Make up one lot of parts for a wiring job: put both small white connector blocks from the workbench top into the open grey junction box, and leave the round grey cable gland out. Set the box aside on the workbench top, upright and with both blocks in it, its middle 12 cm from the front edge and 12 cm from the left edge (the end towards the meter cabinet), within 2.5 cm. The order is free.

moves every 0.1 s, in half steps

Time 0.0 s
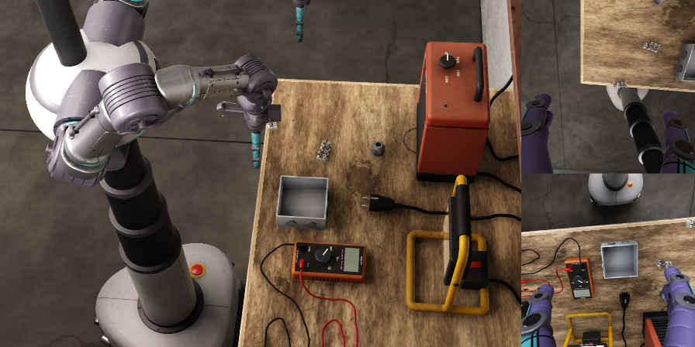C556 R478805471500600500511500599083t500450596i508549597m492549597e435739445 L500802542500600500489500401083t500550596i508451597m492451597e448740538

hold
R500502500 L500502500
R500510500e500512500 L500510500e500512500
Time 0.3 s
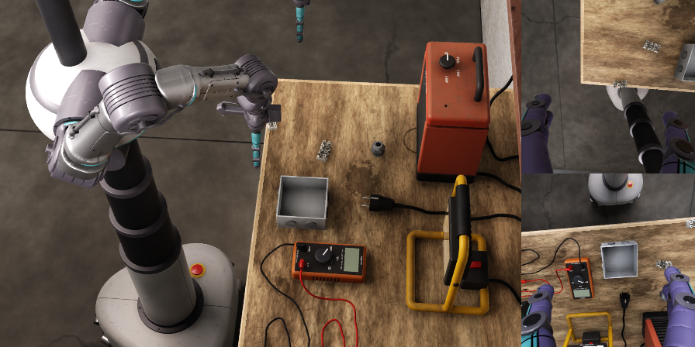C556 R478806471500600500511500599083t500450596i508549597m492549597e435739445 L500802542500600500489500401083t500550596i508451597m492451597e448741538

R500522500e500524500 L500522500e500524500
R498532499e498534499 L498534499e498534499
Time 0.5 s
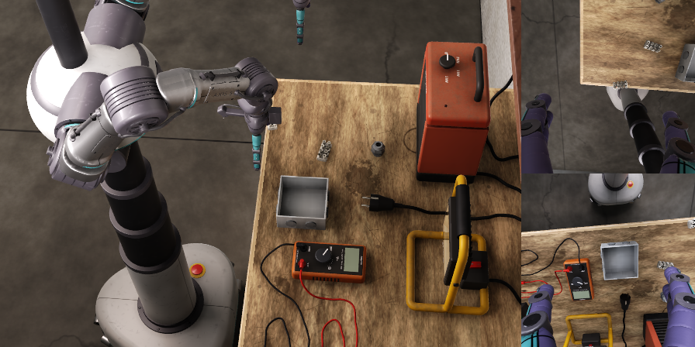C556 R478808471500600500511500599083t500450596i508549597m492549597e435742445 L500805542500600500489500401083t500550596i508451597m492451597e448743538

R498542499e500540500 L498542499e500540500
R500552500e504544501 L500550500e502544501
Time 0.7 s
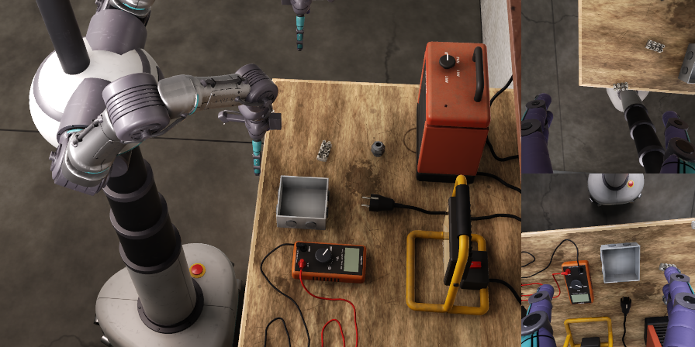C556 R478813471500600500511500599083t500450596i508549597m492549597e435746445 L499810542500600500489500401083t500550596i508451597m492451597e448747538

R500550500e504544501 L500550500e502544501
R500542500e500542500 L500544500e500542500
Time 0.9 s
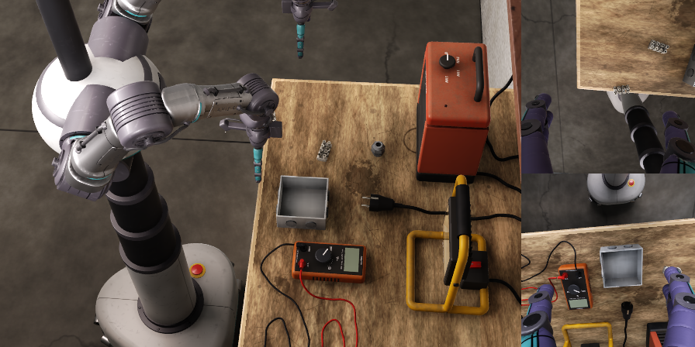C556 R478817471500600500511500599083t500450596i508549597m492549597e436751445 L500814542500600500489500401083t500550596i508451597m492451597e448752538

R500540500e500542500 L500540500e500542500
R500540500e500542500 L500540500e500542500
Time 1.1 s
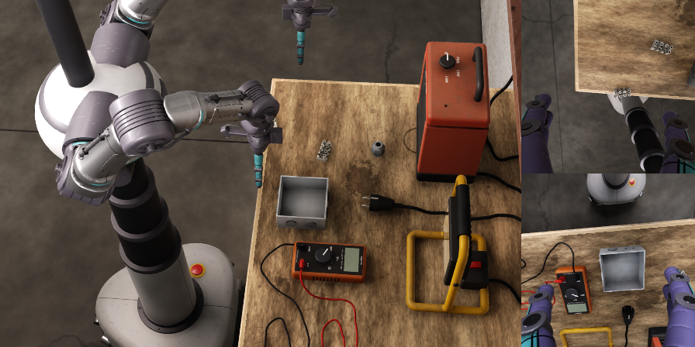C556 R478822471500600500511500599083t500450596i508549597m492549597e436755445 L500819542500600500489500401083t500550596i508451597m492451597e448757538

R500542500e500542500 L500540500e500542500
R498542501e500542500 L498542499e500542500
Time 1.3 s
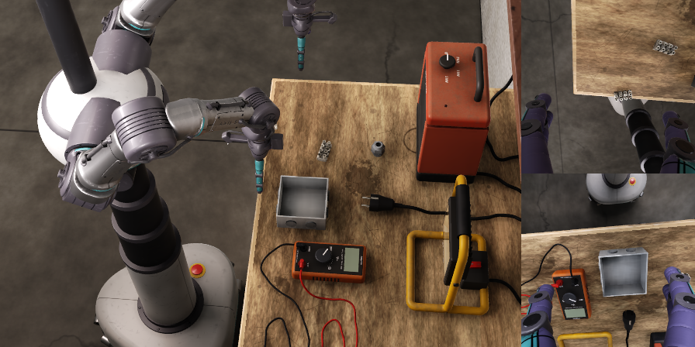C556 R478827471500600500511500599083t500450596i508549597m492549597e436760445 L500825542500600500489500401083t500550596i508451597m492451597e448761538

R498542501e500542500 L498542499e500542500
R500538500e500542500 L500538500e498542499
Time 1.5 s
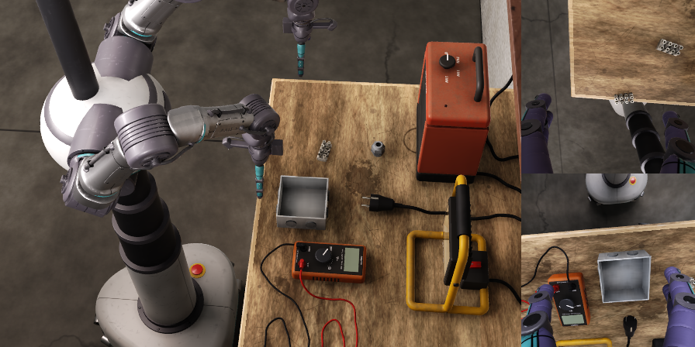C556 R478832471500600500511500599083t500450596i508549597m492549597e436765445 L500829542500600500489500401083t500550596i508451597m492451597e448766538

R500542500e500542500 L499542502e500542500
R500542500e500542500 L499542502e500542500
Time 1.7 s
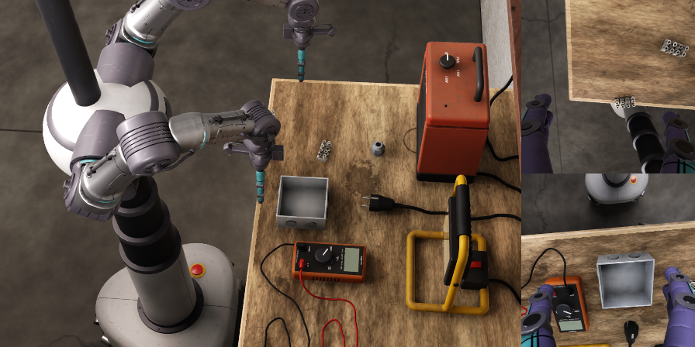C556 R478835471500600500511500599083t500450596i508549597m492549597e436769445 L500832542500600500489500401083t500550596i508451597m492451597e448771538

R500540500e500542500 L500540500e500542500
R500540500e500542500 L500538500e500542500
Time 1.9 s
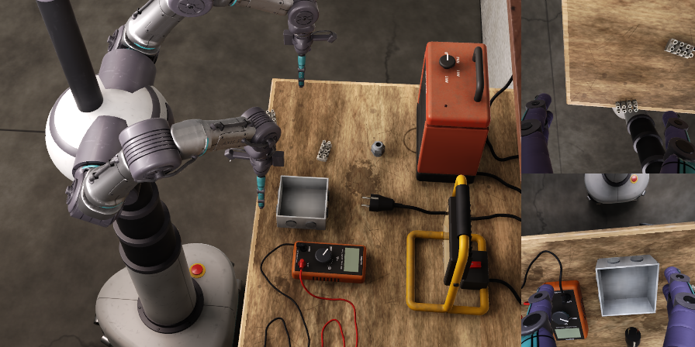C556 R478841471500600500511500599083t500450596i508549597m492549597e436774445 L500838542500600500489500401083t500550596i508451597m492451597e448775538

R498542499e500542500 L498540499e500542500
R498542499e500542500 L498542499e500542500
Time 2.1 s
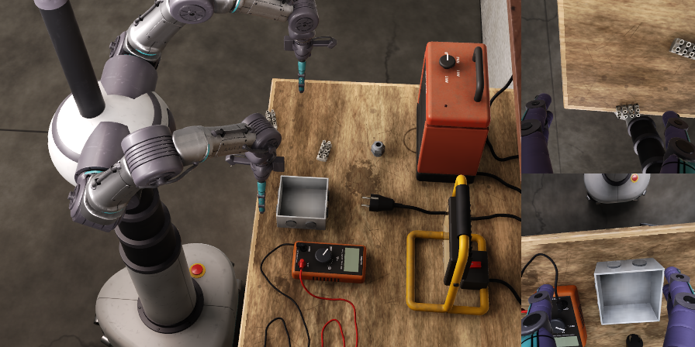C556 R478846471500600500511500599083t500450596i508549597m492549597e436778445 L500843542500600500489500401083t500550596i508451597m492451597e448780538

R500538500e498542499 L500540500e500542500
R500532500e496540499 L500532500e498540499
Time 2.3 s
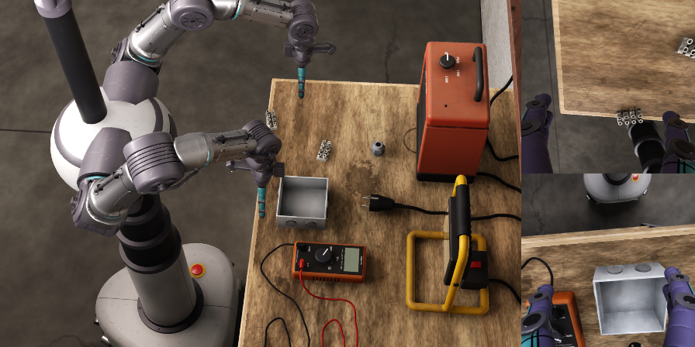C556 R478850471500600500511500599083t500450596i508549597m492549597e436783445 L500847542500600500489500401083t500550596i508451597m492451597e448784538

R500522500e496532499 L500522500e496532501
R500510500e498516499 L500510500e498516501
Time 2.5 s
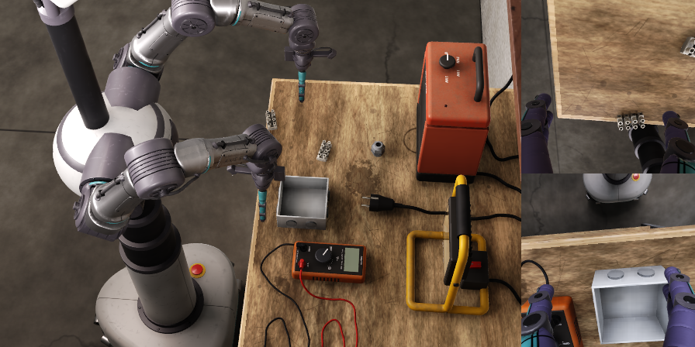C556 R478853471500600500511500599083t500450596i508549597m492549597e435787445 L500850542500600500489500401083t500550596i508451597m492451597e448788538

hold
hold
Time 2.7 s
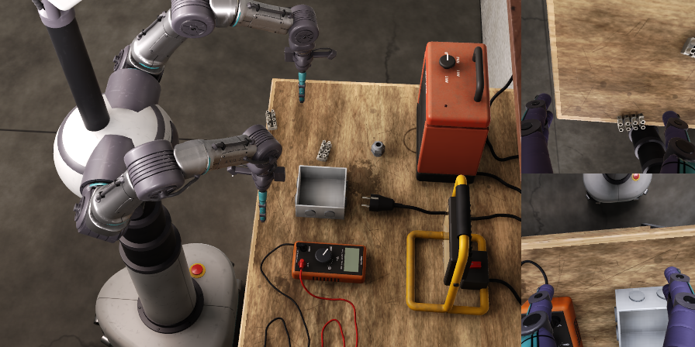C556 R478853471500600500511500599083t500450596i508549597m492549597e435787445 L500850542500600500489500401083t500550596i508451597m492451597e448788538

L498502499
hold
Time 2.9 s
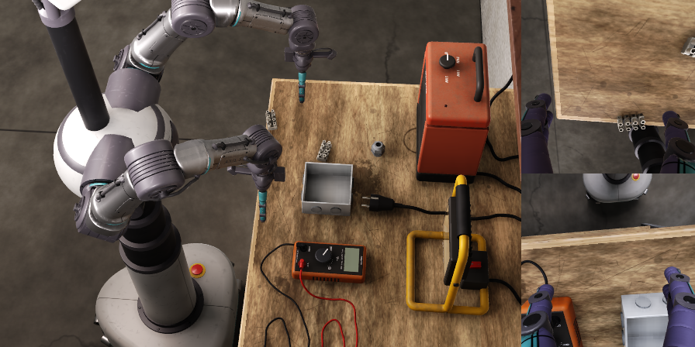C556 R478853471500600500511500599083t500450596i508549597m492549597e435787445 L500850542500600500489500401083t500550596i508451597m492451597e448788538

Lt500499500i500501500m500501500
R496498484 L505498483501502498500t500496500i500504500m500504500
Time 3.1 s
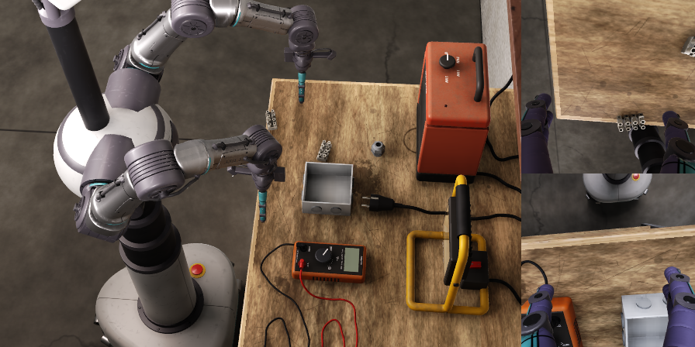C556 R478853471500600500511500599083t500450596i508549597m492549597e435787445 L499850542500600500489500401083t500550596i508451597m492451597e448788538

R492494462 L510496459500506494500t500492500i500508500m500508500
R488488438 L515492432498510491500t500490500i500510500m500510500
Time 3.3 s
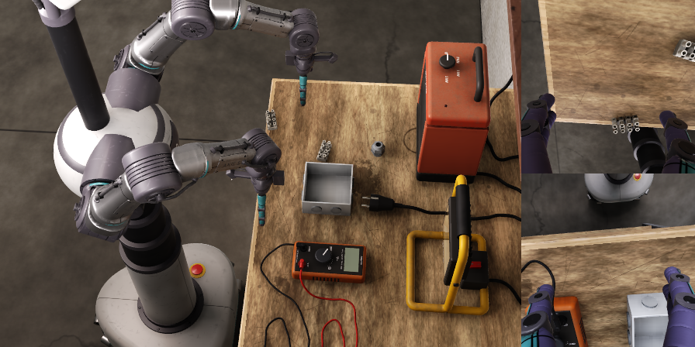C556 R477853468500600500511500599083t500450596i508549597m492549597e434787442 L501850538502600500487500401081t500546596i508455597m492455597e447789536

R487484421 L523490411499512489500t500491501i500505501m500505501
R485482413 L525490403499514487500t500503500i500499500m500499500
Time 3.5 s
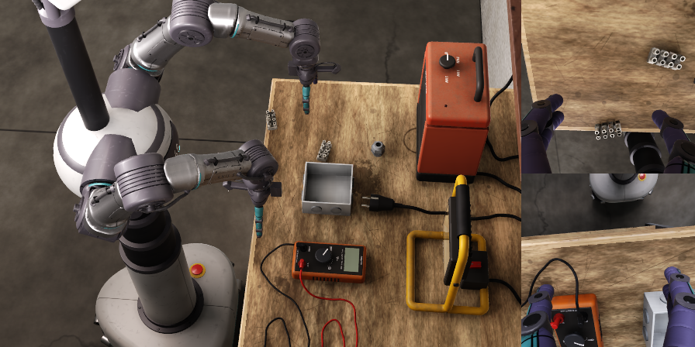C556 R476851462500600500511500599083t500450596i508549597m492549597e430786437 L502849532504600499484500401071t500541596i508460597m492460597e448790531

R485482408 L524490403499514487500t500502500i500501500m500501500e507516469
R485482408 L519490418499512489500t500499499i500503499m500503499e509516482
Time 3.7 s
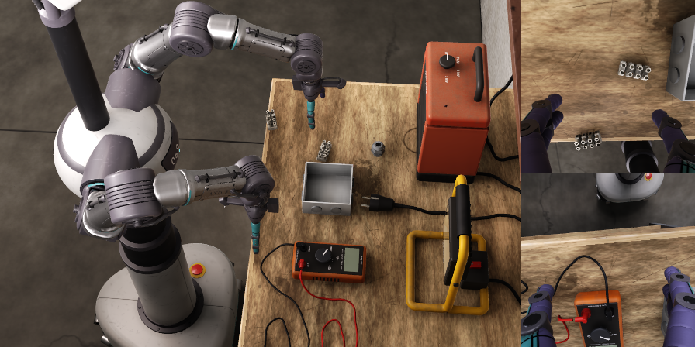C556 R474849449500600501511499599083t500450596i508549597m492549597e426786430 L506848518510599499477501403073t500543597i508459597m492459597e448792527

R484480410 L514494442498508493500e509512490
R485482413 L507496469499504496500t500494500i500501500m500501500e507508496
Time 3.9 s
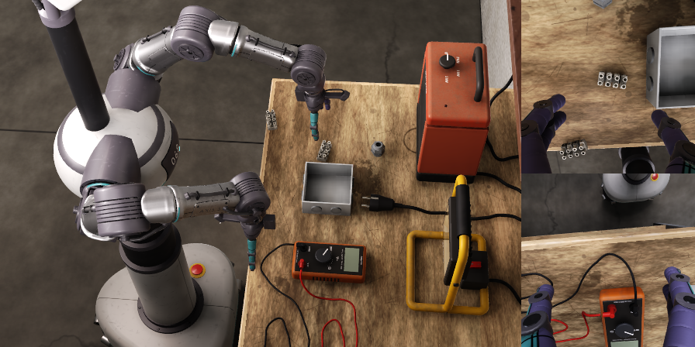C556 R473847439500600500511500599083t500450596i508549597m492549597e422787425 L508847512513599498474501403067t500540596i508462597m492462597e449793526

R485484415 L503498488t500478499i500516500m500516500
R487486430 Lt500501500i500501500m500501500
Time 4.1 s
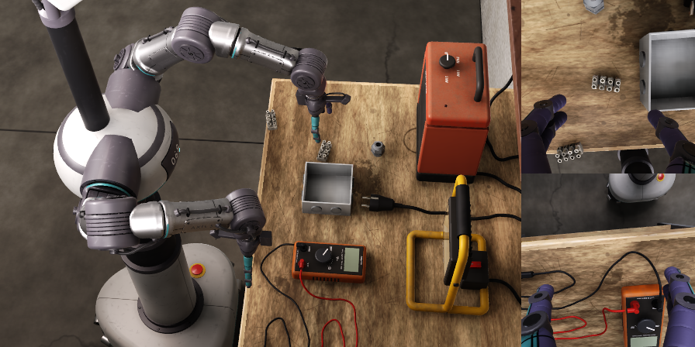C556 R471845430500600501511499599083t500450596i508549597m492549597e418789420 L508847510514599498474502404060t500535597i508464597m492464597e450794526

R491488450 Lt500496500i500506500m500506500
R496492472 Lt500510499i500493499m500493499
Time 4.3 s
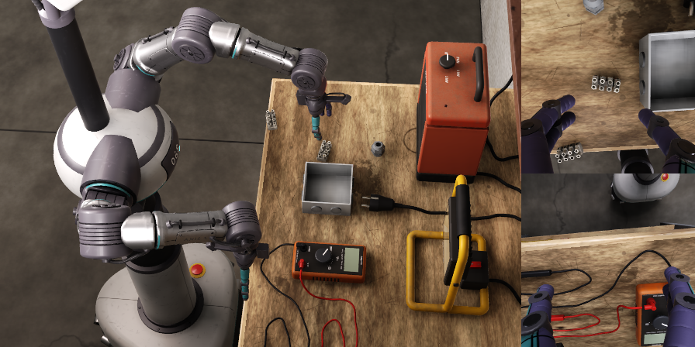C556 R470844424500600500511499599083t500450596i508549597m492549597e416790418 L508847510514599498474502404054t500533597i508468597m492468597e450794526

R497498489
hold
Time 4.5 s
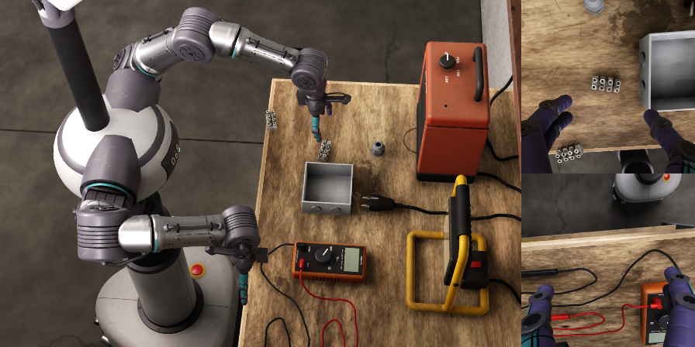C556 R470844423500600500511500599083t500450596i508549597m492549597e415791417 L508847510514599498474502404057t500534596i508467597m492467597e450794526

hold
Li500499500m500499500
hold
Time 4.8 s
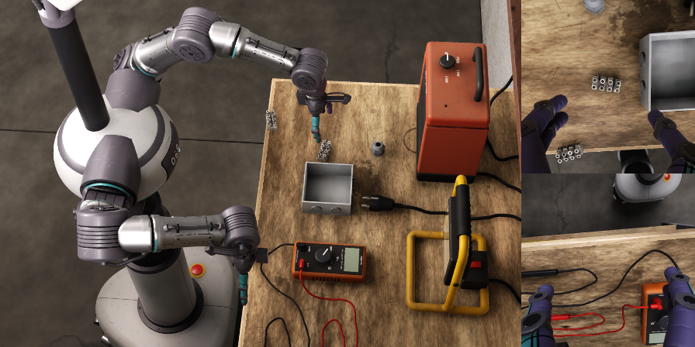C556 R470844423500600500511500599083t500450596i508549597m492549597e415791417 L508847510514599498474502404064t500538596i508463596m492463596e450794526

L498500499500504500500t500495500i500504500m500504500
L499504502500510500500t500494500i500506500m500506500
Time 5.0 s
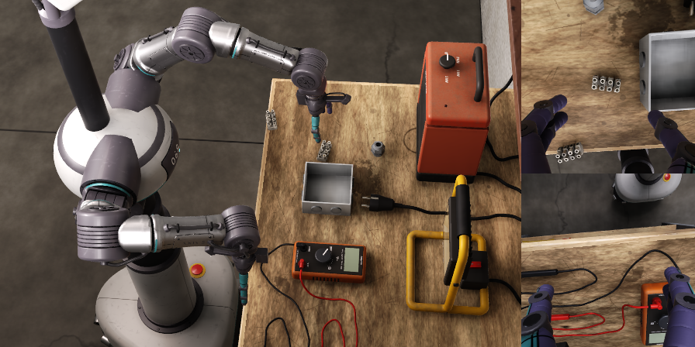C556 R470844423500600500511500599083t500450596i508549597m492549597e415791417 L508847510514599498473502404063t500537596i508463596m492463596e450794526

L501508504500518500500
L501510504498526499500i500506500m500506500
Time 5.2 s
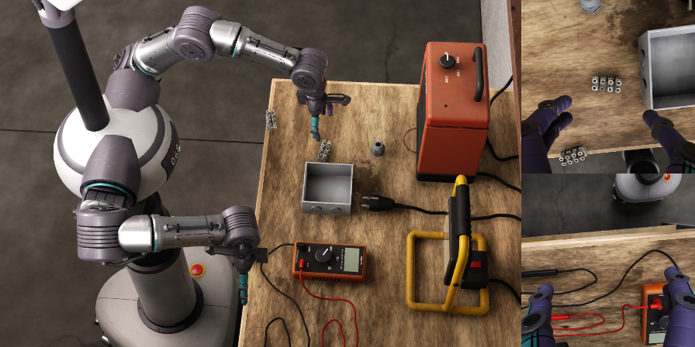C556 R470844423500600500511500599083t500450596i508549597m492549597e415791417 L508848510514599497467502406055t500533596i508467596m492467596e450794527

L501512504499532498500
L501514504501534498500
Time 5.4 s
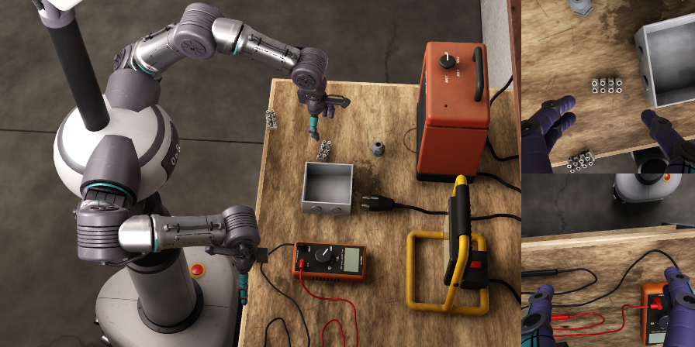C556 R470844423500600500511500599083t500450596i508549597m492549597e415791417 L508849511514599495456501410051t500532596i508470596m492470596e451793529

L501516504500536500500t500498500
L503514505500536500500
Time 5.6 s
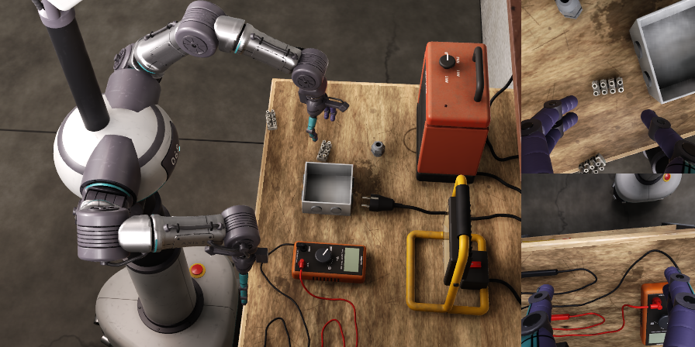C556 R470844423500600500511500599083t500450596i508549597m492549597e415791417 L508851511513599493444501417050t500532596i508471596m492471596e452794531

L501514504498536499500t500489499i500510499m500510499
L500514506498536499500t500499500i500501500m500501500
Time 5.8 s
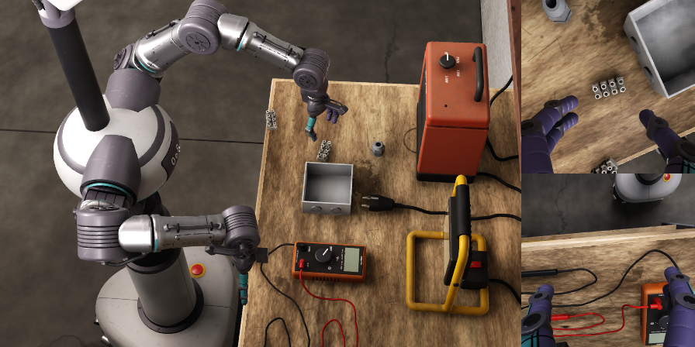C556 R470844423500600500511500599083t500450596i508549597m492549597e415791417 L509852512512599491433501425046t500529596i508472596m492472596e453794533

L500514506501536498500t500500501
L503514505501536498500t500503501
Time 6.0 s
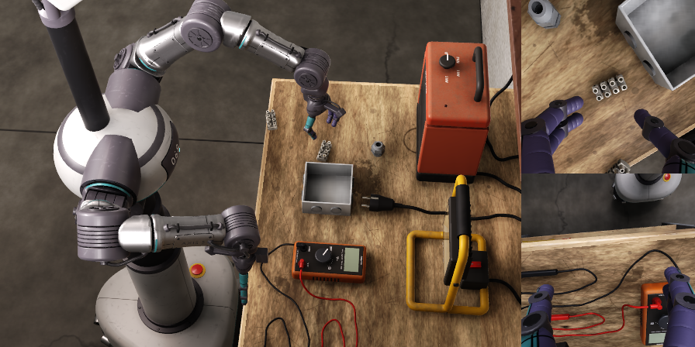C556 R470844423500600500511500599083t500450596i508549597m492549597e415791417 L509854512511599489424502435042t500528596i508474596m492474596e454795535

L501516504498536499500
L501516504498534499500
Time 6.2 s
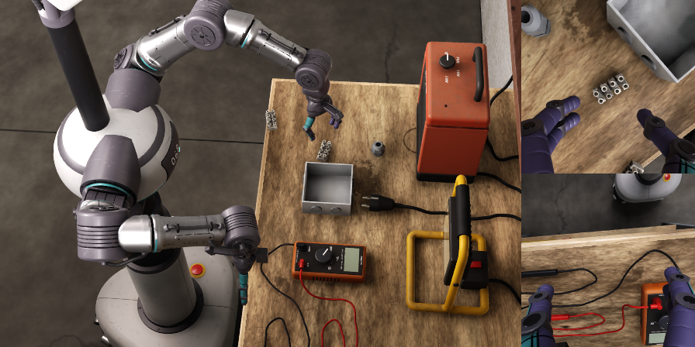C556 R470844423500600500511500599083t500450596i508549597m492549597e415791417 L509855513510599487416501446045t500529596i508473596m492473596e455795537

L501514504500534500500
L503514505500536500500
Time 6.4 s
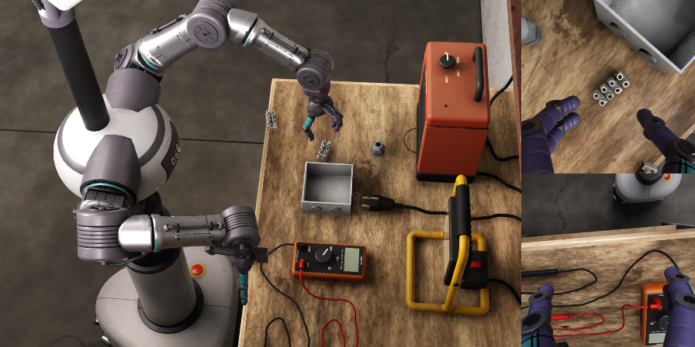C556 R470844423500600500511500599083t500450596i508549597m492549597e415791417 L509857513509599486411501454045t500529596i508472596m492472596e456797538

L503514505501536498500
L500514506499536498500
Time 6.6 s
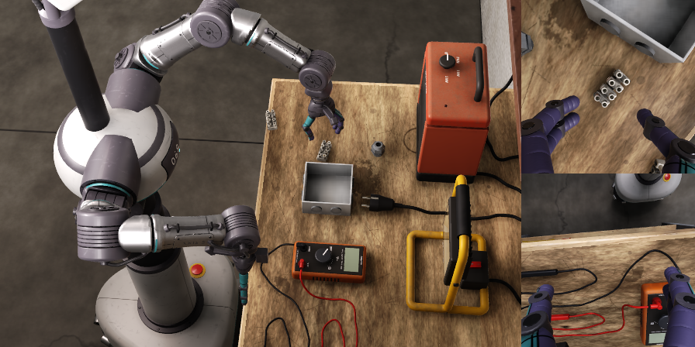C556 R470844423500600500511500599083t500450596i508549597m492549597e415791417 L509859514507599485405502470045t500529596i508472596m492472596e458798540

L500514506498536499500
L501514504500536500500
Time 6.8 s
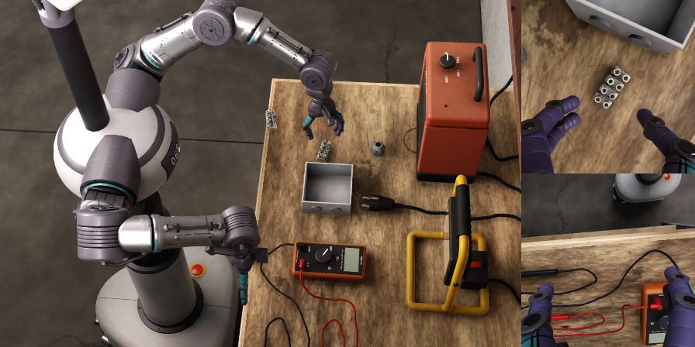C556 R470844423500600500511500599083t500450596i508549597m492549597e415791417 L509860514505598483401502484045t500529596i508472596m492472596e459799542

L501520502500534500500
L500534494500528500500
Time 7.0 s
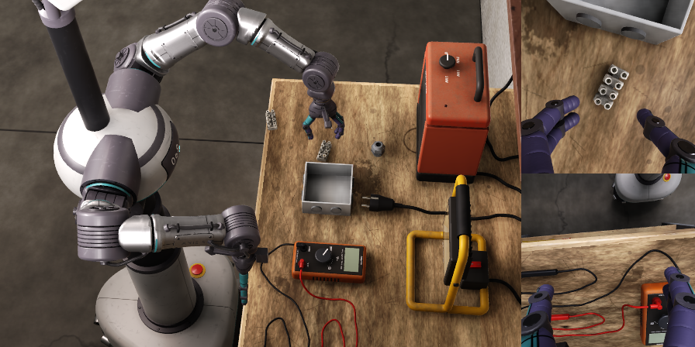C556 R470844423500600500511500599083t500450596i508549597m492549597e415791417 L509862515503598483400502497045t500529596i508472596m492472596e460801543

L500546485500520500500
L499544483
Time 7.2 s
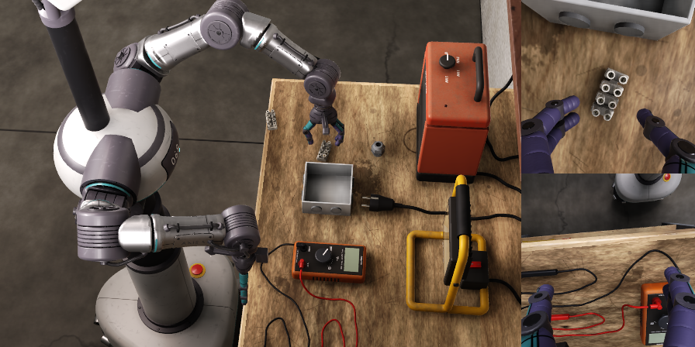C556 R470844423500600500511500599083t500450596i508549597m492549597e415791417 L509867513501598483400502505045t500529596i508472596m492472596e462804542

L498534485
L498518491
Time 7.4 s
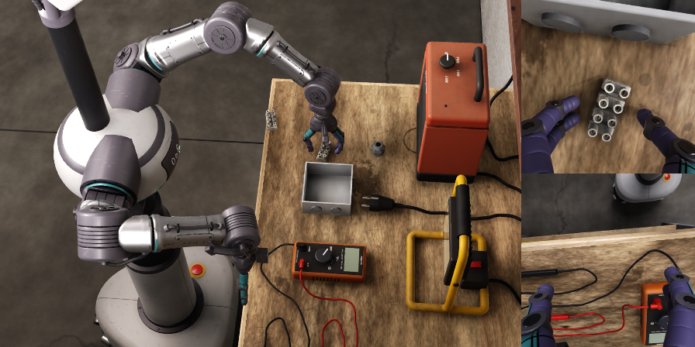C556 R470844423500600500511500599083t500450596i508549597m492549597e415791417 L509871511501598483400502506045t500529596i508472596m492472596e463806541

hold
hold
Lt500498500i500503501m500503501
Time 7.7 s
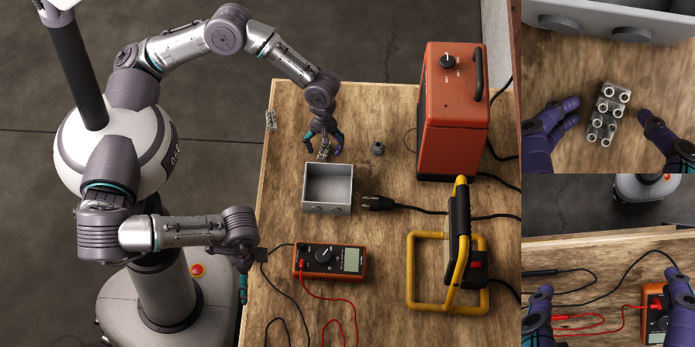C556 R470844423500600500511500599083t500450596i508549597m492549597e416791417 L509871511501598483400502506046t500529596i508472596m492472596e463806540

Lt500494500i500506501m500506501
Lt500490500i500510500m500510500
